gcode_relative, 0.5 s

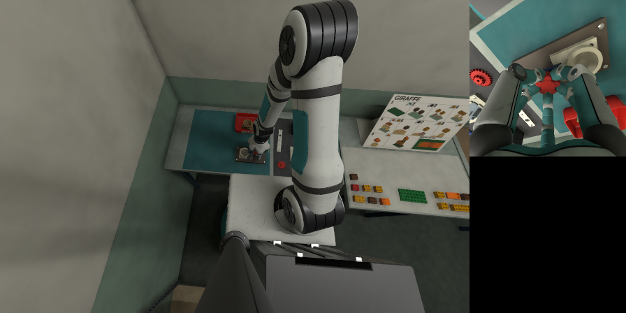R 373 100 840, -1 0 -100, 99 17 -1, 23, tips 0 -19 146, 18 -6 146, 12 16 145, -11 16 145, -18 -6 146. Base. Camera -1 192 1689, 37 2 -93, 7 -100 0

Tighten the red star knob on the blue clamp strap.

G91 G1 X0.0 Y0.0 Z0.0 A0.1 B-0.4 C-57.2 S7.5
